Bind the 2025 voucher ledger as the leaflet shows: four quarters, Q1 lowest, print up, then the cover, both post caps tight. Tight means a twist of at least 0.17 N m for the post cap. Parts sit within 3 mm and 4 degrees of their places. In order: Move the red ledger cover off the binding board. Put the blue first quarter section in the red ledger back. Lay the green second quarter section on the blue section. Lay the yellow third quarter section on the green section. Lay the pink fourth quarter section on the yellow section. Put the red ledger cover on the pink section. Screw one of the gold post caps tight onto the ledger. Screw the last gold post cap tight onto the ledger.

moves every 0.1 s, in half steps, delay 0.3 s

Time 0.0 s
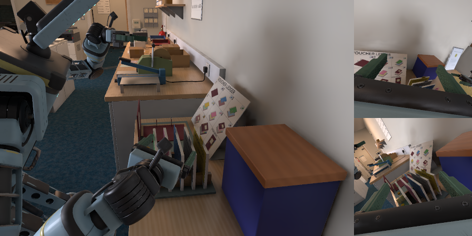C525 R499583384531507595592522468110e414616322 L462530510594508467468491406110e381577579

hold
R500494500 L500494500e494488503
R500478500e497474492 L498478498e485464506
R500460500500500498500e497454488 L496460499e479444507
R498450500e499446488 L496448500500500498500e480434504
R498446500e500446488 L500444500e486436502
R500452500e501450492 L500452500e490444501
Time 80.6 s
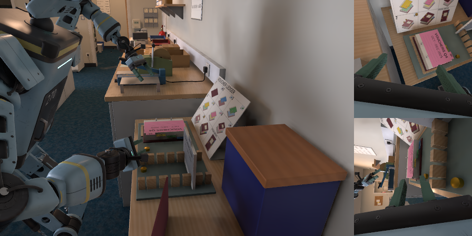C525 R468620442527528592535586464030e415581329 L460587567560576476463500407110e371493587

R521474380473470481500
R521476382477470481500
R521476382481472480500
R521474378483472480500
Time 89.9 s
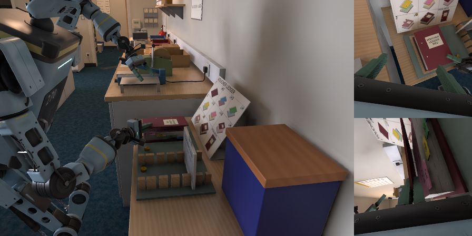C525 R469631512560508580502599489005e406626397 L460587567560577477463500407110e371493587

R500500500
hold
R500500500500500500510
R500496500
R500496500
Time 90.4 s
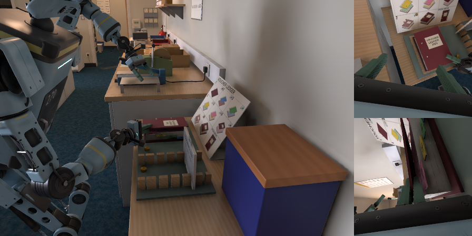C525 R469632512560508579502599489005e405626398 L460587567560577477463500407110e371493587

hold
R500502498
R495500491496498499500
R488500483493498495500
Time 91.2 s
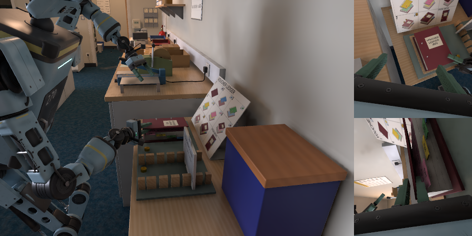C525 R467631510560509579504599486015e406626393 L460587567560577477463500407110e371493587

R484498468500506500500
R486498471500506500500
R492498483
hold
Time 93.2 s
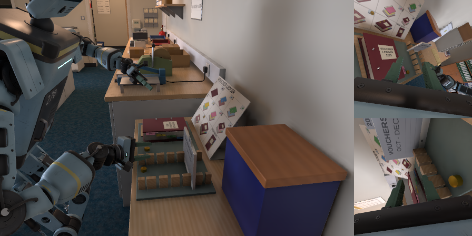C525 R476626441573531561486594470040e405598337 L464593538561530426463429440044e361556605

R524494388485512510500 L506520451491502539500
R522492402487510508500 L506518453495500539500
R517494425489508507500 L506520455499498540500
R512496448493506505500 L504520455503498542500
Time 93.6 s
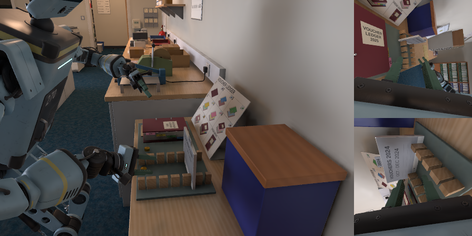C525 R482624414575543550475589461040e404576323 L465597526550535421483414451044e370566603

R507498473496504502500 L504522455507496541500
L504522455511492543500
L504522455515488542500
L504526455520486544500
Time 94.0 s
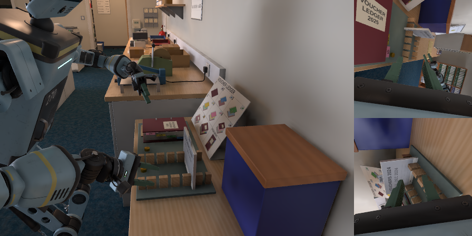C525 R484623402575549544469585458040e403566319 L467602516538550423510414449044e381569601

L506528453526480543500
L506530451530474543500
L503534445532468542500e602504443
L501540443536464542500
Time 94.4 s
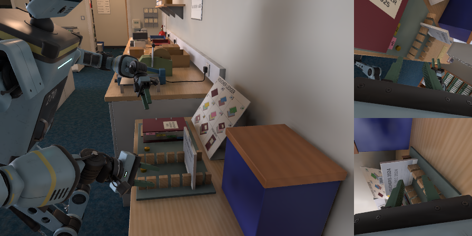C525 R485623402575549544469585457040e403566319 L468607506526571435541431440044e397572595

L499542444539460537500
L499546444539456535500
L497552444540454531500
L495558446540454527500
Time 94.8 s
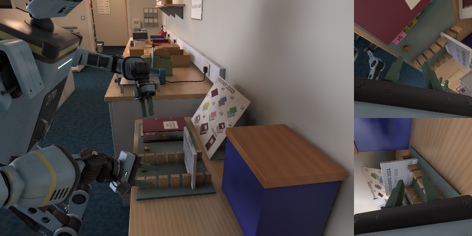C525 R485623402575549544469585458040e403566319 L468615494515592463573464441044e419573580

L494562454533460520500
L496564466526470515500
L496558482515482508500
L497546492
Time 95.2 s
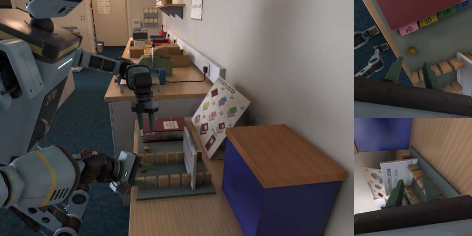C525 R485623402575549544469585458040e403566319 L467628482503600493593494463044e435577557

L500532498
L500520500
L500510500500500500500
L502504500
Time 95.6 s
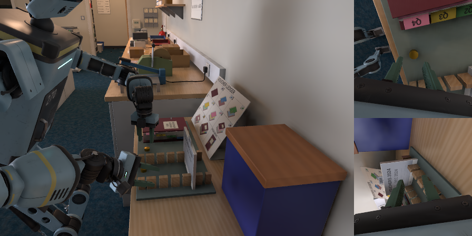C525 R485623402575549544469585458040e403566319 L466638480500600500596500471044e436581551

hold
hold
L500500500
hold
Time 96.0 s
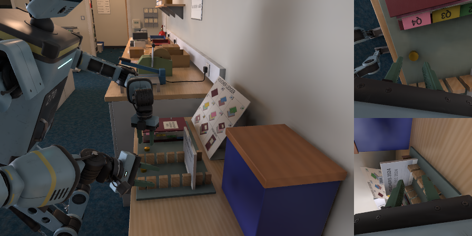C525 R485623402575549544469585458040e403566319 L467639480500600500596500471044e435582550

L500502502
L500510502
L500522504
L500530504
L500534504
L502530502e498504498
L502522502
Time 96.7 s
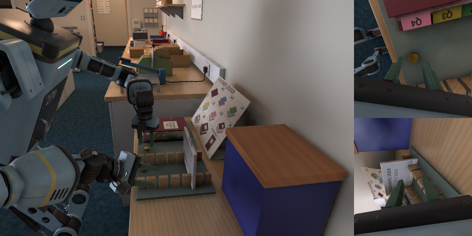C525 R484623402575549544469585458040e403566319 L467642481500600500596500471044e434583551

L500510500
hold
hold
hold
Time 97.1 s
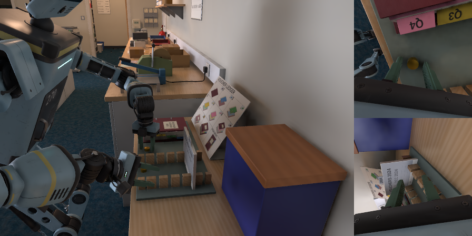C525 R485623402575549544469585458040e403566319 L467648481500600500596500470044e434584550

L500500500502500498460
L500500500502500498460
L500500500500500500462
hold
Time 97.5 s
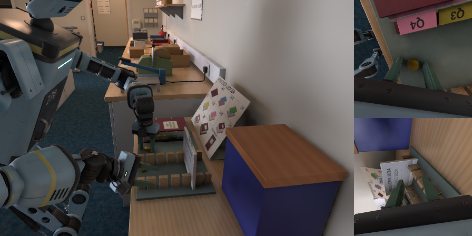C525 R485623402575549544469585458040e403566319 L467648481501600501596500471037e434584550

hold
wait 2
L500484500
L502466504
L510450519500492500500
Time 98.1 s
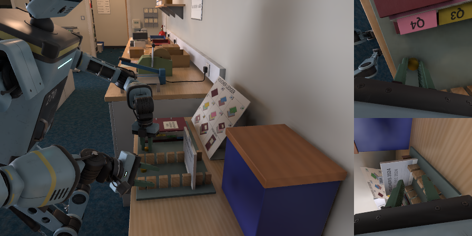C525 R484623402575549544469585458040e403566319 L467648481501600501596500471023e434584550

L517442538502482502500
L530442563502472502500
L539450586502464502500
L545458599502458502500
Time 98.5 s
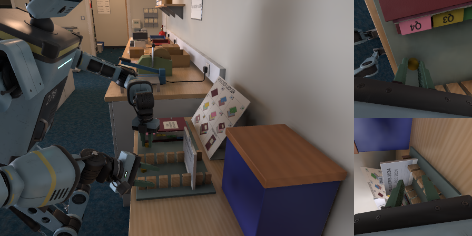C525 R485623402575549544469585458040e403566319 L468640484501600501597500475023e435580554

L545464603500456502500
L545470605500454500500
L546474609502454500500
L546478607500454498500
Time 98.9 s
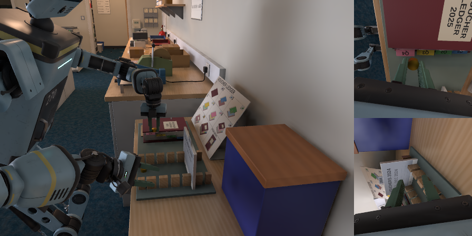C525 R485623402575549544469585458040e403566319 L477630502499600502600501502023e431575565

L543482603500456498500
L538494594500462498500e485482526
L532506577500468498500
L518522550500478498500
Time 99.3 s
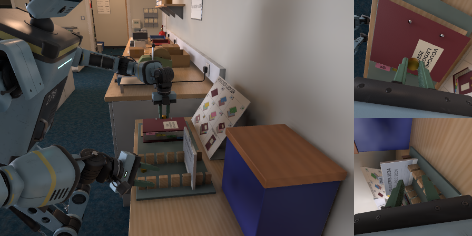C525 R485623402575549544469585458040e403566319 L487624525499600502593501536023e427571573

L509530523500490498500
L503528508
L502520500
L500512500
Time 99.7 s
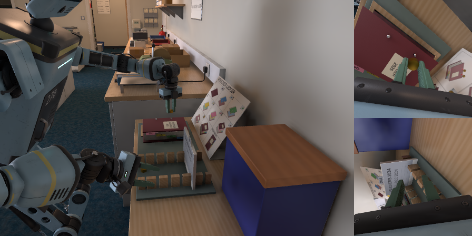C525 R485623402575549544469585458040e403566319 L493627539499600501584500555023e425570576

L500506500
hold
hold
hold
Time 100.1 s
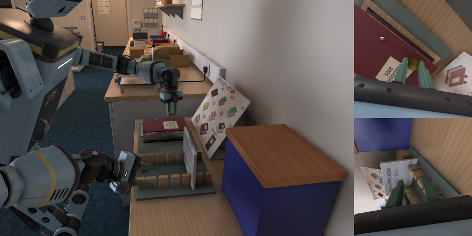C525 R485623402575549544469585458040e403566319 L493631540500600501584500555023e425572575

L500500498
L500504498
L498508498
L498508498502500502500
L500506500
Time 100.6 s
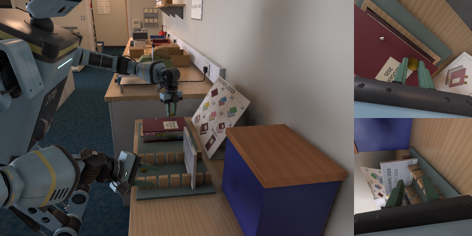C525 R485623402575549544469585458040e403566319 L493631540500600501584500555023e425572575

L500506500
L500506500
L500506500
L500506500
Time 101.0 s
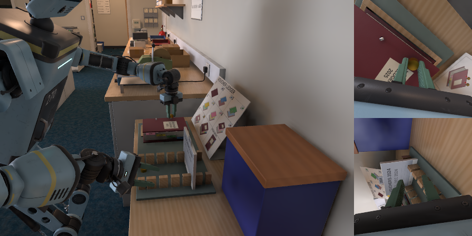C525 R485623402575549544469585458040e403566319 L493633540499600502584500555023e425572574

L500508500
L500508500
L500506500
L500504500
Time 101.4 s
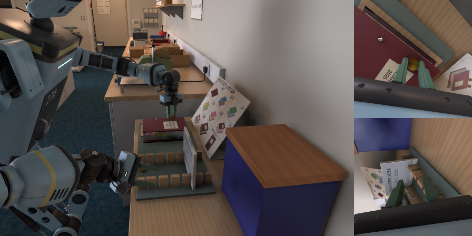C525 R485623402575549544469585458040e403566319 L493634539499600502584500555023e425573574

hold
hold
L500502500498522500500
L500502500498548500500
L500502500500576502500
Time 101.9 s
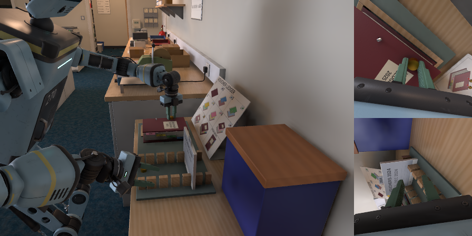C525 R484623402575549544469585458040e403566319 L493635540499600502584500555023e425573574

L500502500500598502500
L500502500498608502500
L500502500498608502500
L500502500500608502500
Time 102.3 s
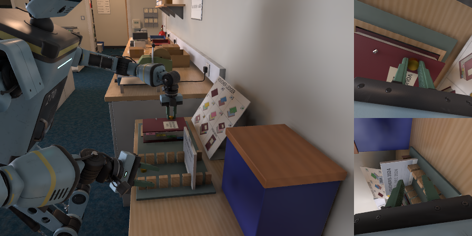C525 R484623402575549544469585458040e403566319 L493635540499600502600500505023e425572575

L500502500500610502500
L502502500500608502500
L502502500500608502500
L502502500500608502500e506484501
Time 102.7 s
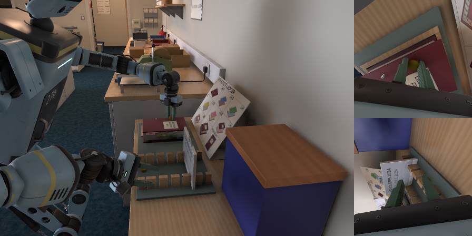C525 R484623402575549544469585458040e403566319 L493635540500600501572501431023e425570575

L502502498500608502500
L502502498500608502500
L502502498498610502500
L502502498498610502500
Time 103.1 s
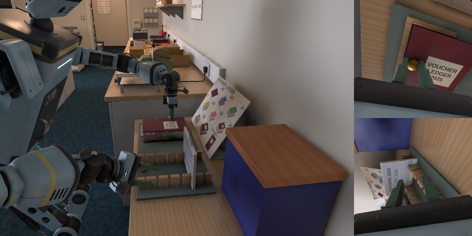C525 R484623402575549544469585458040e403566319 L492635540499600502500502400023e426567576

L502502498498610500500
L502502498498610500500
L501502496498608502500
L501502496498608502500
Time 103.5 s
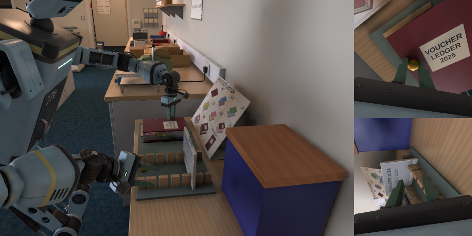C525 R484623402575549544469585458040e403566319 L493635540499600502427501432023e426566576

L501502496498608502500
L501502496498610502500
L500502496499610504500
L500502496499610504500e507488495
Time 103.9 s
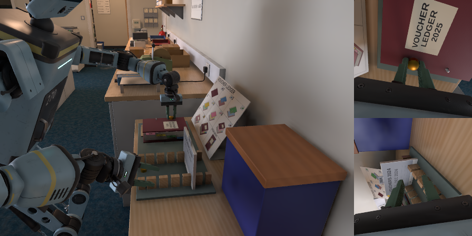C525 R484623402575549544469585458040e403566319 L493635540500600502400500505023e427565576

L500502496500610502500
L500502496500608502500
L500502496500608502500
L500502496500610502500
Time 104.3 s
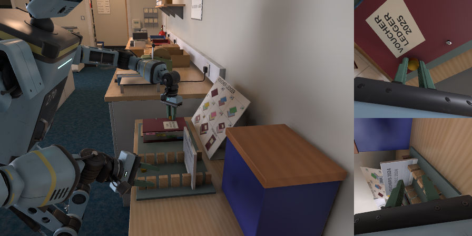C525 R485623402575549544469585458040e403566319 L493635540500600501435499576023e427563576

L500502496500606504500
L500502496500588502500
L500502496500558502511
L500502498500510502500
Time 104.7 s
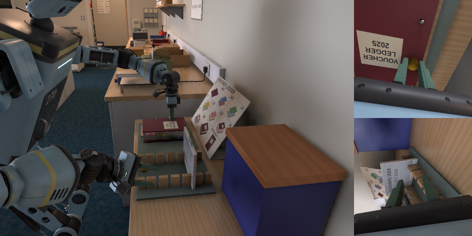C525 R484623402575549544469585458040e403566319 L493635540499600501510499599023e428562576

L500500500500464500500
L500500500500426498500
L498500500502402498500
L500500500502392500500
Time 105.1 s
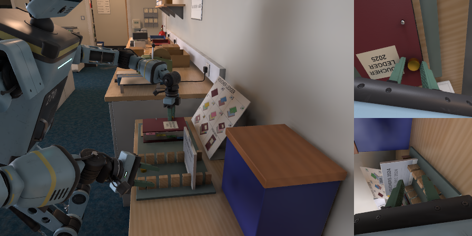C525 R485623402575549544469585458040e403566319 L493635540499600502522499598034e428562575

L500500500500392500500e502500500
L500500500500390500500
L500500500502390498500
L500500500502390498500
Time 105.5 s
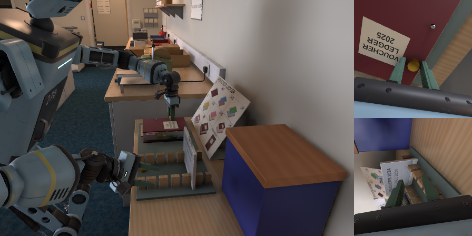C525 R484623402575549544469585458040e403566319 L493636540499600502449498586034e428563576

L500500500500390500500
L500500500500392500500
L500500500500392498500
L500500500502390498500
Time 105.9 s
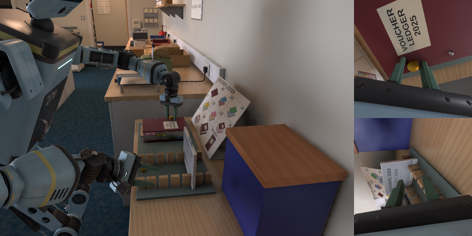C525 R485623402575549544469585458040e404566319 L493635540499600502402498521034e427564576

L500500502502390500500
L500502500500390500500
L500502500500390498500e498502500
L500500500502392498500
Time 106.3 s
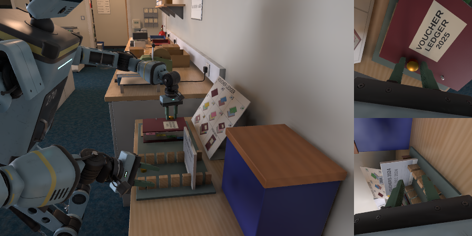C525 R484623402575549544469585458040e404566319 L493635540499600502418500443034e427566575

L500498500502392500500
L500500500500392500500
L500500500500390498500
L500500500502390500500
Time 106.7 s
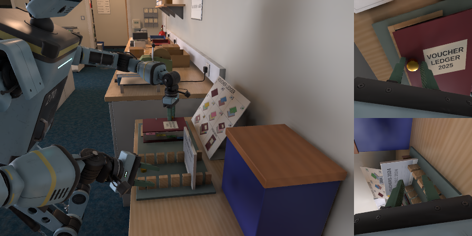C525 R484623402575549544469585458040e403566319 L493635540499600502485501401034e426567575

L500500500502392500500
L500500500500392500500
L500502500500392498500
L500500500502392498500
